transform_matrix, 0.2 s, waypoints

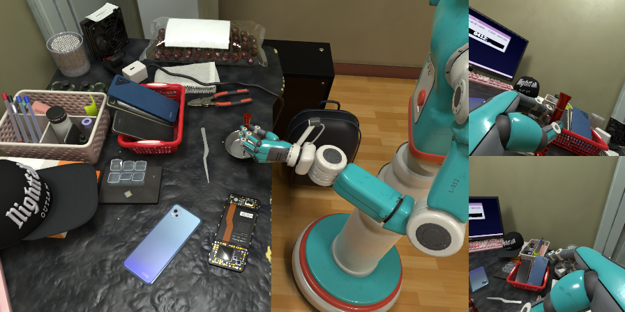R 422 -95 344, -5 79 -61, 99 10 5, 63, tips 10 -8 81, 14 69 82, 3 70 83, -8 70 80, -19 69 68. L 387 136 116, 80 -59 -6, -59 -76 -28, 6, tips 13 -26 81, 13 -43 84, 2 -40 83, -8 -38 80, -14 -26 40. Camera 300 585 632, 15 -59 -80, -96 -27 2
right matrix: -0.104 0.993 -0.049 0.422 0.604 0.102 0.790 -0.095 0.790 0.053 -0.611 0.344; gripper: 0.063; thumb: 0.010 -0.008 0.081; index: 0.014 0.069 0.082; middle: 0.003 0.070 0.083; ring: -0.008 0.070 0.080; little: -0.019 0.069 0.068
left matrix: -0.115 -0.587 0.801 0.387 -0.259 -0.761 -0.595 0.136 0.959 -0.275 -0.065 0.116; gripper: 0.006; thumb: 0.013 -0.026 0.081; index: 0.013 -0.043 0.084; middle: 0.002 -0.040 0.083; ring: -0.008 -0.038 0.080; little: -0.014 -0.026 0.040

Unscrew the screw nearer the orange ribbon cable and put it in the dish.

right matrix: -0.105 0.993 -0.048 0.422 0.604 0.102 0.790 -0.095 0.790 0.054 -0.611 0.344
left matrix: -0.114 -0.588 0.801 0.386 -0.259 -0.761 -0.595 0.141 0.959 -0.275 -0.065 0.117; gripper: 0.000; thumb: 0.011 -0.039 0.075; index: 0.013 -0.032 0.081; middle: 0.003 -0.035 0.081
